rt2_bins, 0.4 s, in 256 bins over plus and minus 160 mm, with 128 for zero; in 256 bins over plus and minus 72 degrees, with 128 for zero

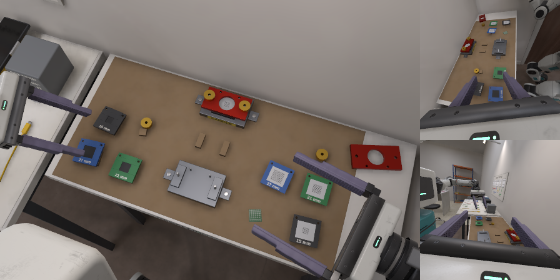R 434 -95 228, 3 100 -7, 100 -3 -1, 128. L 378 313 127, 36 -61 -71, -89 -45 -7, 76. Camera 252 -98 844, 31 22 -92, 51 -86 -4

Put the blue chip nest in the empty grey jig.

0 128 128 128 128 128 128 0 121 140 78 129 136 112 104
